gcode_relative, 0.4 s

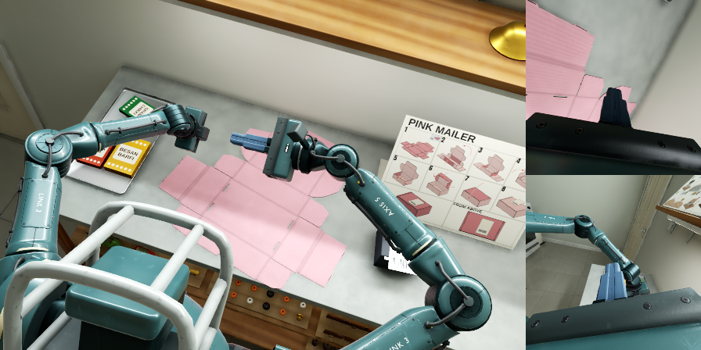R 456 9 469, 4 98 -18, 90 4 44, 0. L 672 185 135, 50 -10 -86, 87 2 50, 0. Base. Camera -66 -159 1186, 54 11 -84, 31 -95 7

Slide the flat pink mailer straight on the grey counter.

T1 G91 G1 X96.5 Y-23.8 Z6.7 A19.0 B32.8 C-18.2 S0.0
T2 G91 G1 X6.4 Y-1.7 Z-27.1 A4.9 B-4.1 C-10.0 S0.0
